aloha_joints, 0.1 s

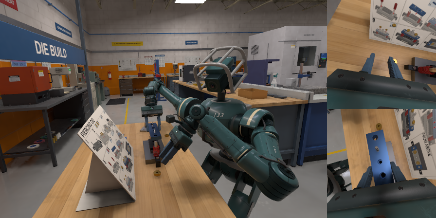R joints -18 120 41 129 -48 58 -14, 353 -168 132, 21 45 -87, 90 -43 0, 50. L joints 78 37 -53 123 -116 96 48, 470 93 116, 59 -27 -76, -43 -90 -1, 38. Torso joints 267. Base. Camera 807 598 445, -55 -80 -23, -82 57 -4
[1.365, 0.653, -0.921, 2.146, -2.022, 1.670, 0.840, 0.34, -0.308, 2.093, 0.723, 2.244, -0.846, 1.013, -0.240, 0.45, 0.267, 0.000, 0.000, 0.000]

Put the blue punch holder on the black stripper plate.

[1.364, 0.655, -0.920, 2.149, -2.022, 1.670, 0.841, 0.34, -0.320, 2.078, 0.710, 2.258, -0.869, 0.983, -0.248, 0.36, 0.267, 0.000, 0.000, 0.000]
